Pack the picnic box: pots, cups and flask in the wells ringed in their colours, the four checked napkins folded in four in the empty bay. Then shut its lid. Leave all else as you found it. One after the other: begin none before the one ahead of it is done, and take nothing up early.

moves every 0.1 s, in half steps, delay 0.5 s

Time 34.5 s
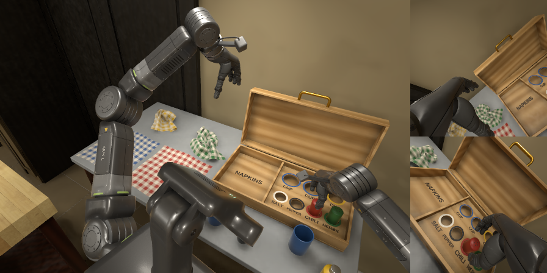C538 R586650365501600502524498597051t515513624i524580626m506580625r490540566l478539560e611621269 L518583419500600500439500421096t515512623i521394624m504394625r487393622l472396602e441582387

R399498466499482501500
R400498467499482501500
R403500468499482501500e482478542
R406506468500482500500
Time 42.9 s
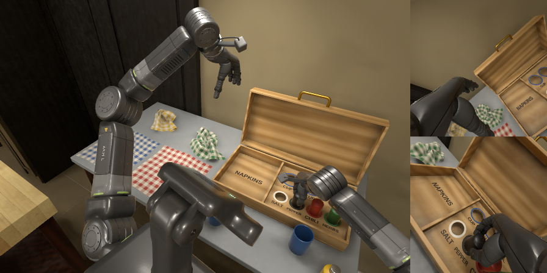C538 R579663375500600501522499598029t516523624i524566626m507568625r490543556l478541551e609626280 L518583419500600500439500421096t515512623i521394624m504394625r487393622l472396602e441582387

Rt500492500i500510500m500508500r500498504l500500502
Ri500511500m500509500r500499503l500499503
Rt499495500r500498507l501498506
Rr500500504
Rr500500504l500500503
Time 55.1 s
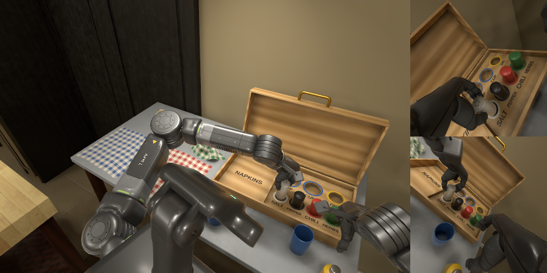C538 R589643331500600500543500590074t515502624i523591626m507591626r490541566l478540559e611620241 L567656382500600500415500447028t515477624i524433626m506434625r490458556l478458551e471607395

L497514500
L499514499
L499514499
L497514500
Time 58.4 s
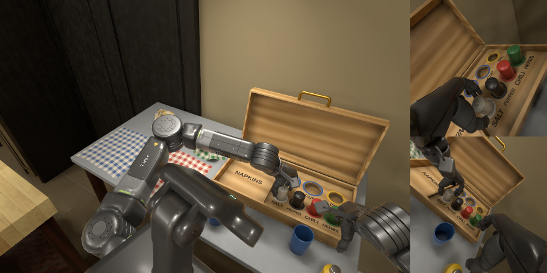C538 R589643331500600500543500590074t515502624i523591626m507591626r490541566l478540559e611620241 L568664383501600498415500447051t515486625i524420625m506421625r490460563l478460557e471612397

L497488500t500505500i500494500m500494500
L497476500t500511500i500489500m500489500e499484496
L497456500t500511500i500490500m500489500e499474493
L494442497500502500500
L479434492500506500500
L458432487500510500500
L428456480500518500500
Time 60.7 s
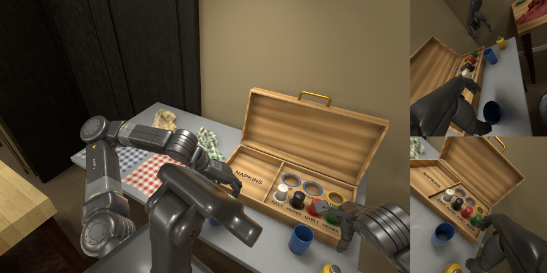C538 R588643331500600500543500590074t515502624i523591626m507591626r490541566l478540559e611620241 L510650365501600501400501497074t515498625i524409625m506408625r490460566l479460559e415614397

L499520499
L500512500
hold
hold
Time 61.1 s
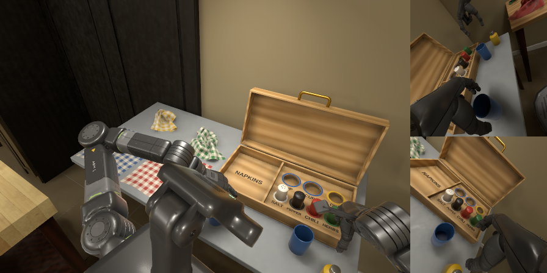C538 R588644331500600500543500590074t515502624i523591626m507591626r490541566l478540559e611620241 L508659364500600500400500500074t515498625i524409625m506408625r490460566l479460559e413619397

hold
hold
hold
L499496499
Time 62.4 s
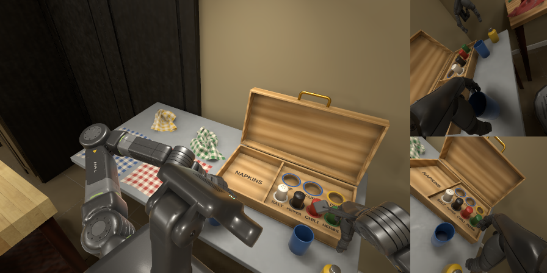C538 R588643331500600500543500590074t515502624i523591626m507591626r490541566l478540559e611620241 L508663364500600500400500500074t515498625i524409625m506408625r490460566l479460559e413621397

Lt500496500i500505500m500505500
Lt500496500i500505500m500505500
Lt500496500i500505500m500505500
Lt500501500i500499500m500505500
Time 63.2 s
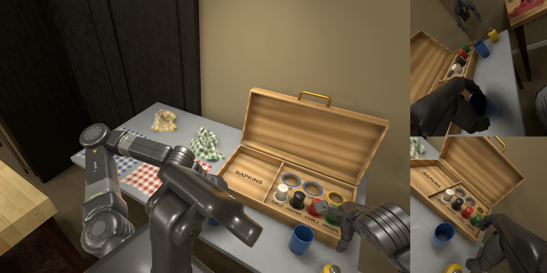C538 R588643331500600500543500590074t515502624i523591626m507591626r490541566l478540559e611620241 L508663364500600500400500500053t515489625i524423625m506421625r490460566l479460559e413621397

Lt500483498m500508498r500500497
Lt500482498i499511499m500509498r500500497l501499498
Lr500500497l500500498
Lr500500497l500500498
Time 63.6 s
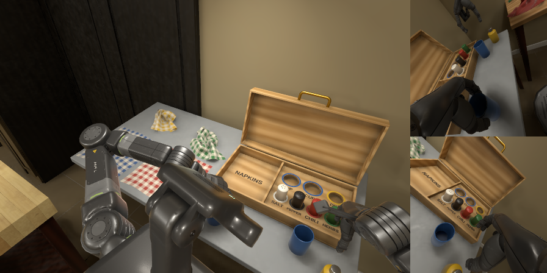C538 R588643331500600500543500590074t515502624i523591626m507591626r490541566l478540559e611620241 L508663364500600500400500500051t515489624i523423625m506423625r490460566l479460559e413621397

hold
L499496499i499509498r500499497l500499498
L499488499
L499478499
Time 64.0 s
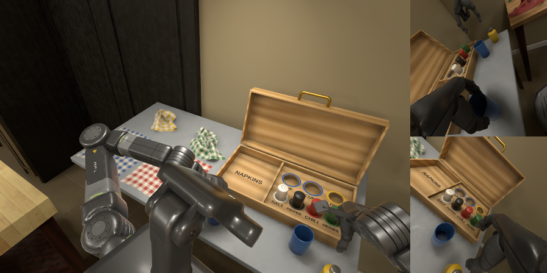C538 R588643331500600500543500590074t515502624i523591626m507591626r490541566l478540559e611620241 L508663364500600500400500500049t515488624i523424625m507423625r490460562l479460556e413621397

L499462499r499499498l500499498
L499446499e502470496
L499428499
L501418499r500498499
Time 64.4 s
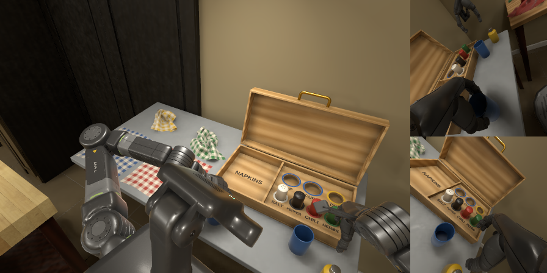C538 R588643331500600500543500590074t515502624i523591626m507591626r490541566l478540559e611620241 L508663364500600500400500500049t515488624i524424625m507424625r490459559l479460553e413621397

L511420503500498500500
L525428512500494500500
L547454524500490500500
L567478533500486500500e561472509
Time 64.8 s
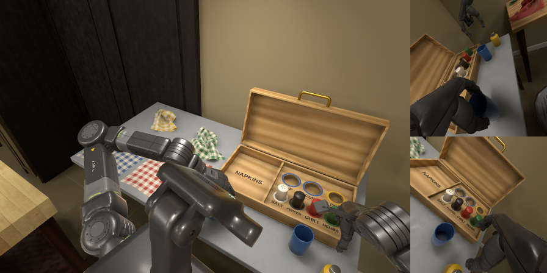C538 R588643331500600500543500590074t515502624i523591626m507591626r490541566l478540559e611620241 L508654364500600500400500500049t515488624i524424625m507424625r490458556l478458551e413617397

L574494537500484500500
L575496539501482499500
L575498539501482499500
L575498539501482499500
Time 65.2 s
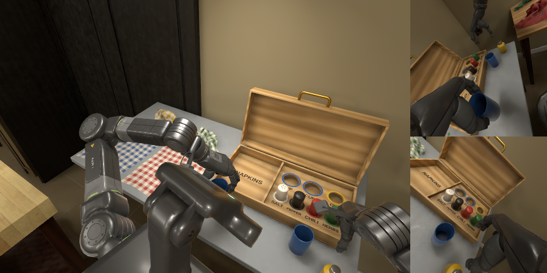C538 R588643331500600500543500590074t515502624i523591626m507591626r490541566l478540559e611620241 L512639366500600500400500497049t515488624i524424625m507424625r490457556l478458551e417610397

L575498539501484499500
L575498539501484499500e565486496
L574500537501482499500
L574498537501482499500
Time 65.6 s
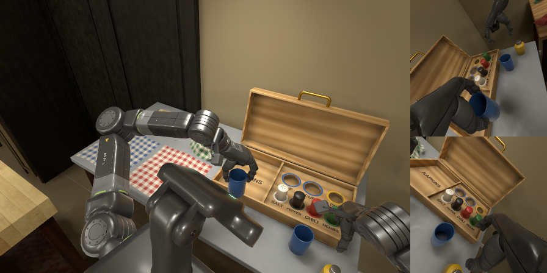C538 R589643331500600500543500590074t515502624i523591626m507591626r490541566l478540559e611620241 L528638374500600500401500485049t514488624i524424625m507424625r490457556l478458551e430606399

L575498539501484499500
L577498540501484499500
L575498539501484499500e573494481
L572498539501482499500t502481498
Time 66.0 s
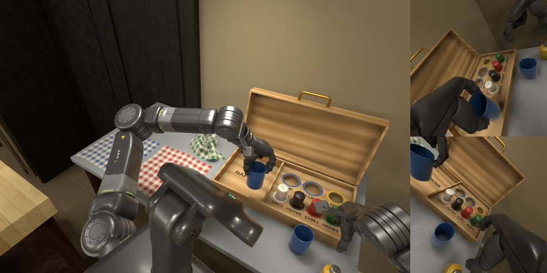C538 R589644331500600500543500590074t515502624i523591626m507591626r490541566l478540559e611620241 L544638382500600500404500473049t514488624i524424625m507424625r490457556l478458551e445603399

L572496539501482499500
L572500539501484499500
L568514537501484499500
L557532531501486499500
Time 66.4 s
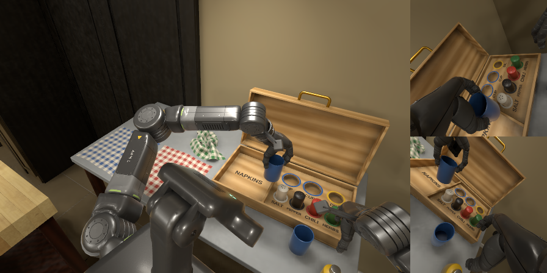C538 R589643331500600500543500590074t515502624i523591626m507591626r490541566l478540559e611620241 L561638391499600500407499462049t514488624i524424625m507424625r490457556l478458551e460602397

L535550519
L514558509e513524502
L500552503
L496536498
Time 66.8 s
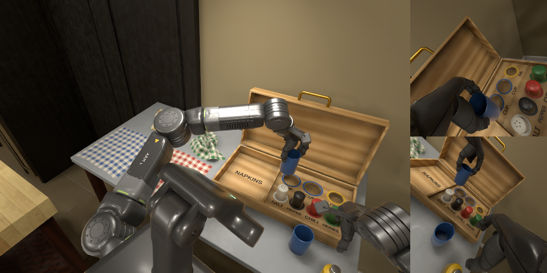C538 R589643331500600500543500590074t515502624i523591626m507591626r490541566l478540559e611620241 L577638399499600500413499451049t515488624i524424625m507424625r490457556l478458551e475602391

L496526498
L497518500
L497508500
hold
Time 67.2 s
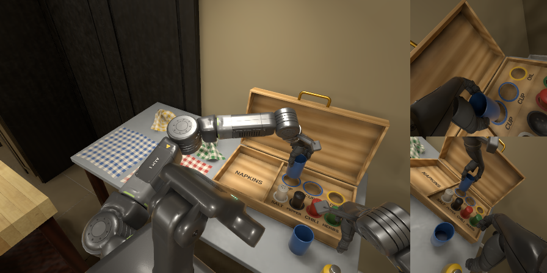C538 R589644331500600500543500590074t515502624i523591626m507591626r490541566l478540559e611620241 L584649402499600500415499447049t515488624i524424625m507424625r490457556l478458551e484607389

hold
hold
L497498500
hold
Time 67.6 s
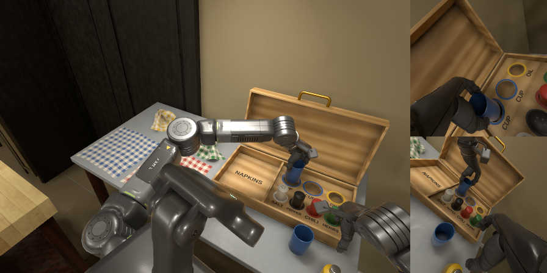C538 R589643331500600500543500590074t515502624i523591626m507591626r490541566l478540559e611620241 L584654402500600500415500447049t515488624i524424625m507424625r490457556l478458551e483610390

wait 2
L496498498499498499500
L496500498
L494502500497500497500
L496502498
L496506498
L497510497
L497514500
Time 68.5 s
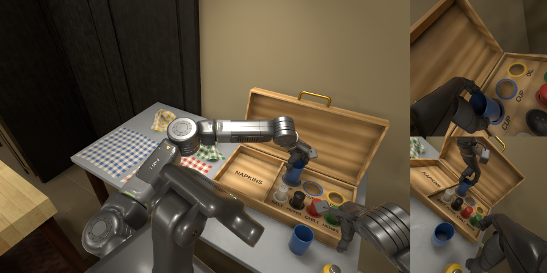C538 R589643331500600500543500590074t515502624i523591626m507591626r490541566l478540559e611620241 L583654402500600500415500447049t515488624i524424625m507424625r490457556l478458551e483610390

L497514500
L497514500
L497512500
L497512500
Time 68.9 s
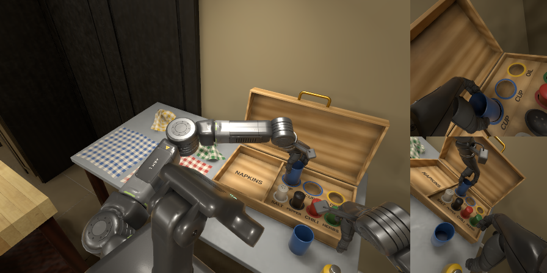C538 R589643331500600500543500590074t515502624i523591626m507591626r490541566l478540559e611620241 L583656402501600499415500447049t515488624i524424625m507424625r490457556l478458551e482611391

L497510500
L497506500
hold
hold
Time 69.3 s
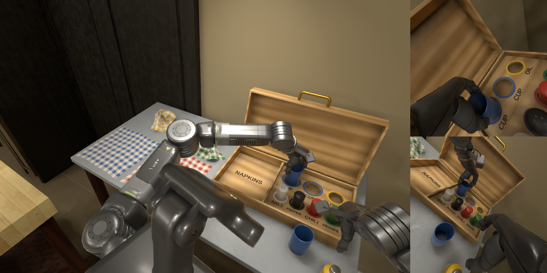C538 R589643331500600500543500590074t515502624i523591626m507591626r490541566l478540559e611620241 L583659402501600499415500447049t515488624i524424625m507424625r490457556l478458551e482613392

Lt500491499i500505499m500504499
Lt500501500i500501500m500501500
Li500499500m500499500
Lt500501500i500498500m500498500
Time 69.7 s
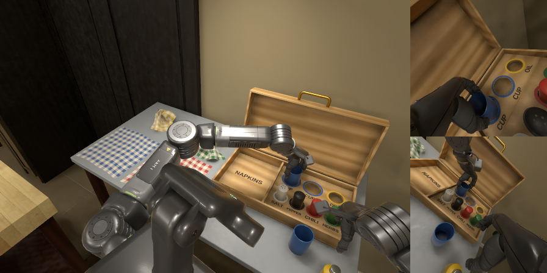C538 R589643331500600500543500590074t515502624i523591626m507591626r490541566l478540559e611620241 L583662402501600499415500447049t515488624i524424625m507424625r490457556l478458551e482614392

Lt500501500i500497500m500497500
Lt500502500i500497500m500497500
Lt500507500i500491500m500491500r500502504l500501503
Lt500507500i500489500m500490500r500501503
Lt500505500r500502507l501502506
Lm500496500r500500504
Lr500500504l500500503
Lr500500502l500500502
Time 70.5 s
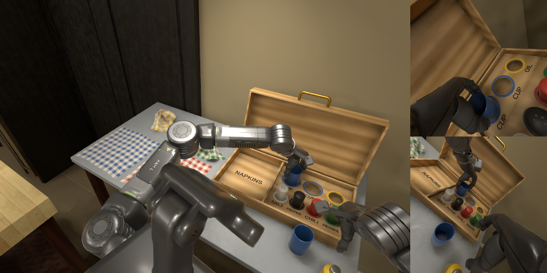C538 R589643331500600500543500590074t515502624i523591626m507591626r490541566l478540559e611620241 L583662402501600499415500447056t515491624i524420625m507420625r490457556l478458551e482614392

Lt500499500r500500502l500500502
hold
Lr500501501
Lr500501501
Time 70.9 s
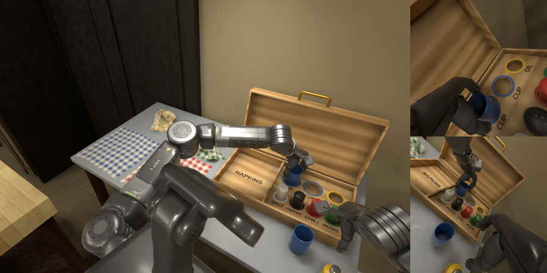C538 R589643331500600500543500590074t515502624i523591626m507591626r490541566l478540559e611620241 L583662402501600499415500447072t515497624i524410625m507410625r490459562l479461557e482614392

hold
L496496498r500500501
L496488498
L497478500
L497462500
L496446498e500474492
L490428501e496464490
L479420504500498500500e487460493
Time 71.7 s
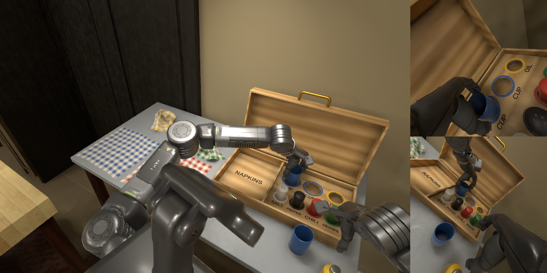C538 R589643331500600500543500590074t515502624i523591626m507591626r490541566l478540559e611620241 L583661402501600499415500447072t515497624i524410625m507410625r490460566l478460559e482614392

L453430509500494500500
L426452515500492500500
L408468519500490500500
L402478521500490500500
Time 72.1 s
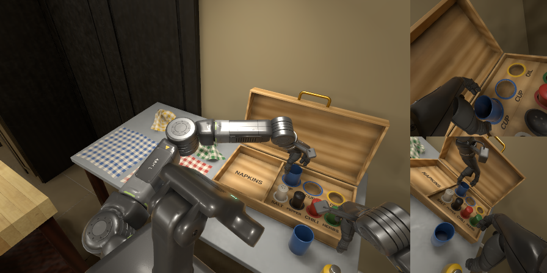C538 R589644331500600500543500590074t515502624i523591626m507591626r490541566l478540559e611620241 L583653402501600499415500447072t515497624i524410625m507410625r490459566l478460559e482611391

R491498503 L403480520500490500500e412488520
R481500507 L403482520499488501500
R468502513500498500500 L402482518499488501500
R457506521500496500500 L403484520499490501500
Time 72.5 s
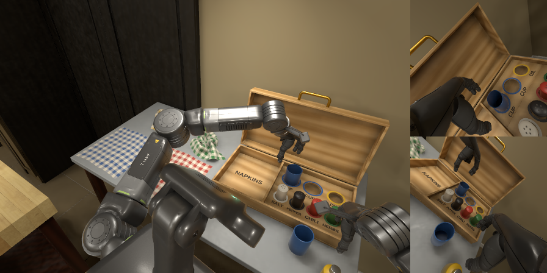C538 R589643331500600500543500590074t515502624i523591626m507591626r490541566l478540559e611620241 L572640404501600499418501443072t515497624i524410625m507410625r490459566l478460559e474603392

R443508529500494500500 L402482521501490501500
R437514532500494500500e500484558 L403482520500490503500e418498498
R445530527 L402482518499490501500
R464544517500498500500 L402480518499488501500
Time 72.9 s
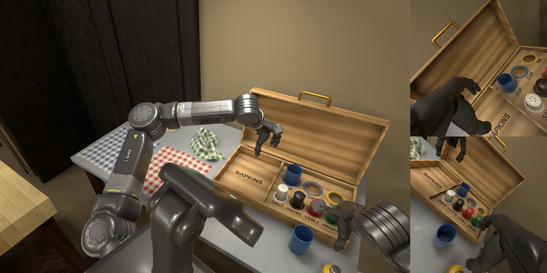C538 R586644332500600500543500590074t515502624i523591626m507591626r490541566l478540559e611620242 L552637409502600499423501436072t515497624i524410625m507410625r490459566l478460559e456601397

R481548507500498500500 L405482518501488501500
R493542501 L405482518501490501500
R499532499 L409482517500490503500e428510482
R500528497 L413482516500490503500
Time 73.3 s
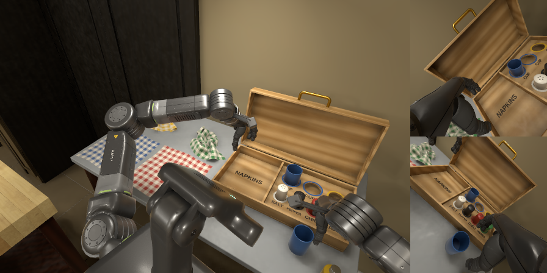C538 R575647338500600500540500592074t515502624i523591626m507591626r490541566l478540559e612618252 L532633413501600500428501431072t515497624i524410625m507410625r490459566l478460559e438602398

R501524499 L426484512500492500500
R501524499 L439488511500494500500
R501520499 L459492509500496503500
R500518497 L474494505500496503500
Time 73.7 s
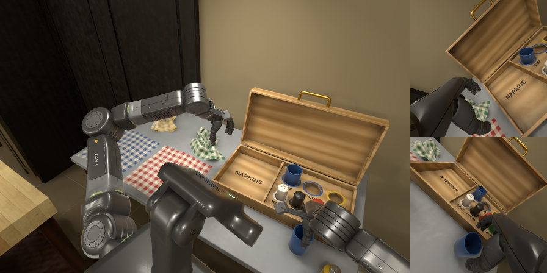C538 R571656340500600500539500592074t515502624i523591626m507591626r490541566l478540559e612620257 L512630417501600500433501425072t515497624i524410625m507410625r490459566l478460559e421604396

L487494501
R499502499
hold
hold
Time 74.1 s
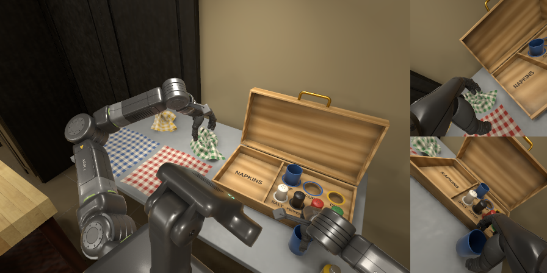C538 R572662340500600500539500592074t515502624i523591626m507591626r490541566l478540559e613623256 L497628420501600500438501422072t515497624i524410625m507410625r490459566l478460559e409607393

hold
hold
L500498497
L502498496
hold
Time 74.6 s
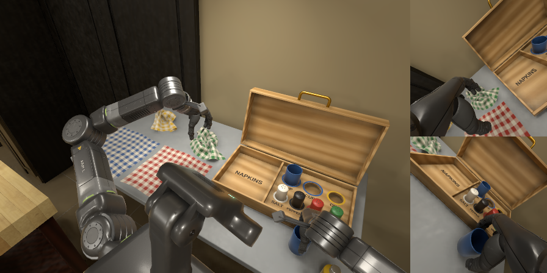C538 R572664340500600500539500592074t515502624i523591626m507591626r490541566l478540559e613625256 L495627421500600500439500421072t515497624i524410625m507410625r490459566l478460559e407608392

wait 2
Rt500506500i500497500m500495500
hold
Rt500506500m500495500
Rt500505500i500497500m500495500
Rt500505500m500495500
Rt500504500i500497500m500495500
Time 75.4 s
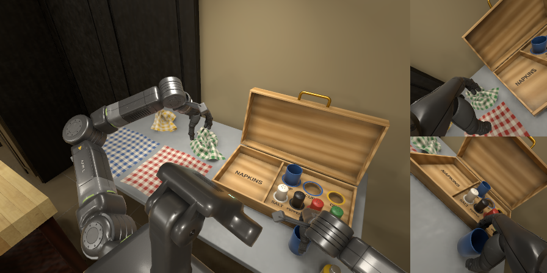C538 R572664340500600500539500592074t515502624i523591626m507591626r490541566l478540559e613625256 L495627421500600500439500421072t515497624i524410625m507410625r490459566l478460559e407608392

Rt500504500i500497500m500495500
Rt500504500i500497500m500494500
Rt500504500i500497500m500494500
Rt500499500i500496499m500500499
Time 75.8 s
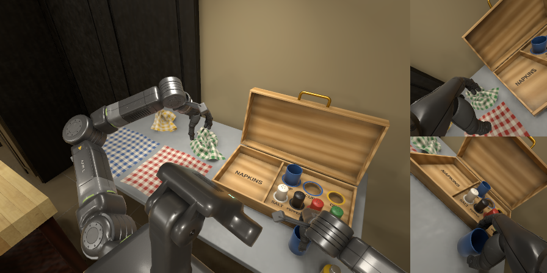C538 R572664340500600500539500592061t515510624i523587626m507584626r490541566l478540559e613625256 L495627421500600500439500421072t515497624i524410625m507410625r490459566l478460559e407608392

Ri500496500
Ri500495500
Ri500495500
Ri500495500
Rt500507500i500498500m500498500r500500499
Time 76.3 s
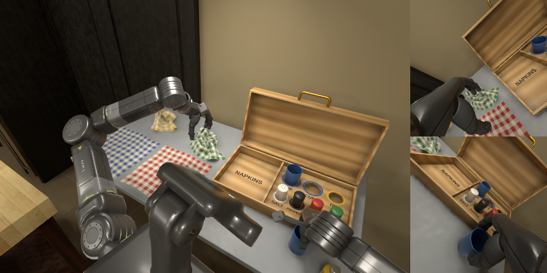C538 R572664340500600500539500592053t515513624i523583626m507579626r490541566l478540559e613625256 L495627421500600500439500421072t515497624i524410625m507410625r490459566l478460559e407608392

Rt501515498i500496499m500494499r500500497l501500498
Rt501520498i499493499m499492499
Rr500500497l501500497
Ri499489498m500491498r500500497
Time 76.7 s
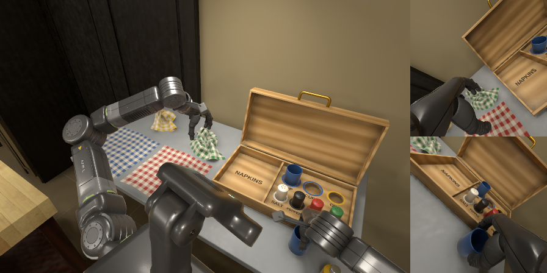C538 R572664340500600500539500592053t515511624i523578626m507580625r490541566l478540559e613625256 L495627421500600500439500421072t515497624i524410625m507410625r490459566l478460559e407608392

Rr500500497l500500498
Rt501517497r500500497l500500498
hold
Rt501518497i499491499r500501497l500501498
R500496497
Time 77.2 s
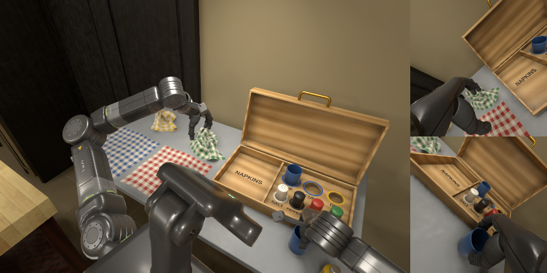C538 R572664340500600500539500592049t515514624i523579625m506579625r490540563l479540557e613625256 L495627421500600500439500421072t515497624i524410625m507410625r490459566l478460559e407608392

R500488497r500501497l500501498
R500476497
R499458499
R499440499i499490499r499501499l500501499
R499424499
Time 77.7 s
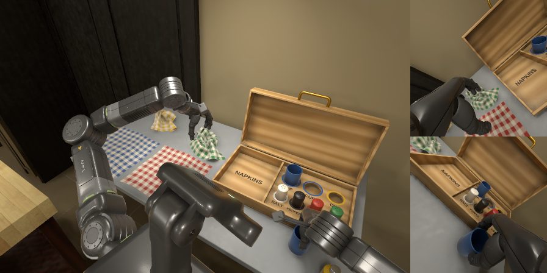C538 R572664340500600500539500592049t515514624i524578625m507578625r490540559l479540554e613625256 L495627421500600500439500421072t515497624i524410625m507410625r490459566l478460559e407608392

R500416500
R507418513e492460515
R516428529e492464521
R528454550
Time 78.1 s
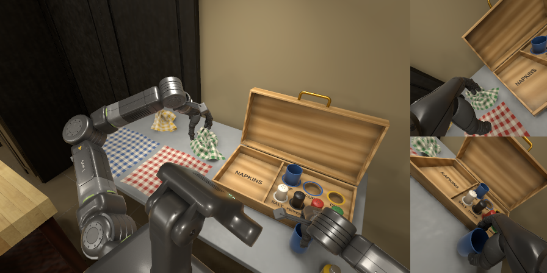C538 R572659340500600500539500592049t515514624i524578625m507578625r490541557l478541552e613623256 L495627421500600500439500421072t515497624i524410625m507410625r490459566l478460559e407608392

R538480566 L500498497
R543496575
R545498576501502499500
R542498576t502518498r500501500
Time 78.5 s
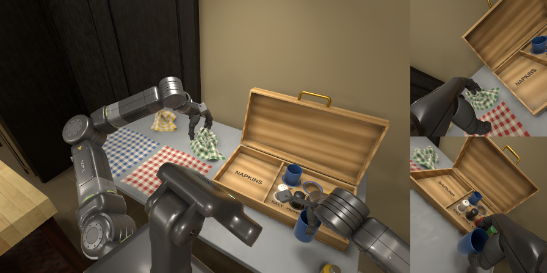C538 R572643341500600500539500592049t515514624i524578625m507578625r490542556l478542551e611615258 L495627421500600500439500421072t515497624i524410625m507410625r490459566l478460559e407608392

R542498576
R542498576
R542498576
R542498576
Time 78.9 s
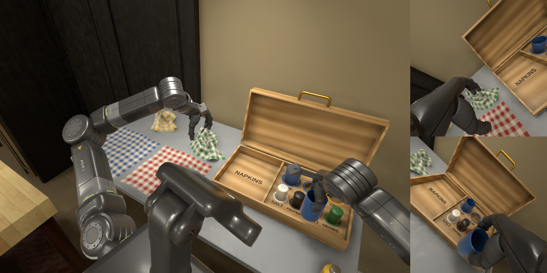C538 R579637354500600499539501592049t515514624i524578625m507578625r490542556l478542551e610613267 L495627421500600500439500421072t515497624i524410625m507410625r490459566l478460559e407608392

R543502575
R540514572503502500500
R535530560
R523548539
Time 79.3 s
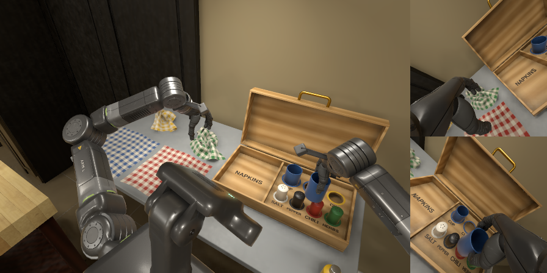C538 R588637370500600499540501592049t515514625i524578625m507578625r490543556l478542551e607613278 L495627421500600500439500421072t515497624i524410625m507410625r490459566l478460559e407608392

R511560514
R503554500
R502542496
R500528497 L500496497
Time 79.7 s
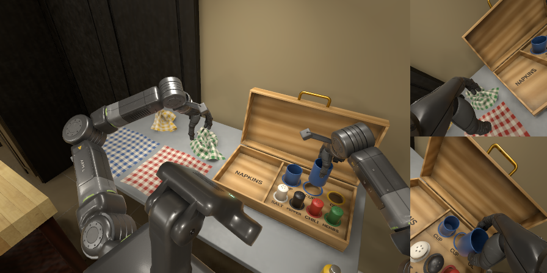C538 R597638387500600499540501592049t515514625i524578625m507578625r490543556l478542551e602614290 L495627421500600500439500421072t515497624i524410625m507410625r490459566l478460559e407608392

R500520497
R500508497
hold
hold
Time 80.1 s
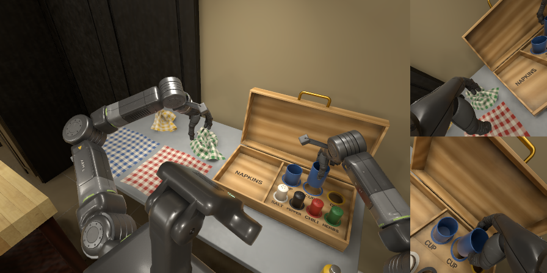C538 R600650392500600500540500592049t515514625i524578625m507578625r490543556l478542551e602619293 L495627421500600500439500421072t515497624i524410625m507410625r490459566l478460559e407608392

R499500496
R497502494
R497502494500500497500
R499504493
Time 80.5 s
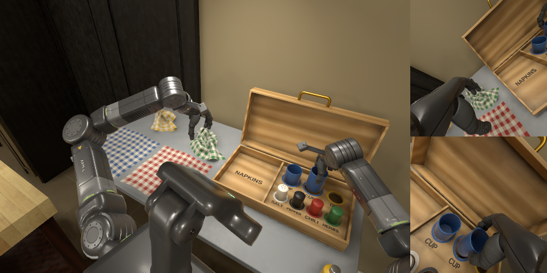C538 R600655392500600500540500592049t515514625i524578625m507578625r490543556l478542551e603622292 L495627421500600500439500421072t515497624i524410625m507410625r490459566l478460559e407608392

R500506494
R500512497
R500512497
R500512497
R500512497
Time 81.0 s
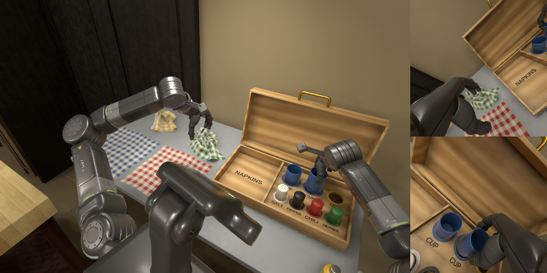C538 R600655392501600500540500592049t515514625i524578625m507578625r490543556l478542551e603622292 L495627421500600500439500421072t515497624i524410625m507410625r490459566l478460559e407608392

R500512497
R500512497
R500510497
hold
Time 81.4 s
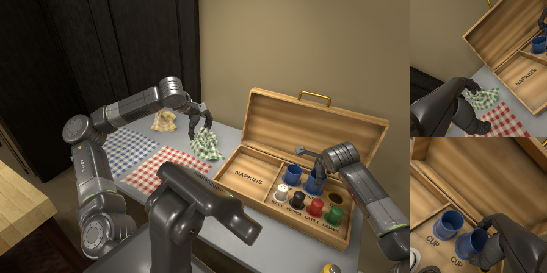C538 R600658391501600500540499592049t515514625i524578625m507578625r490543556l478542551e603623292 L495627421500600500439500421072t515497624i524410625m507410625r490459566l478460559e407608392

hold
hold
Rt501509499i499495499m500496499
Rt499500500i500499500m500499500
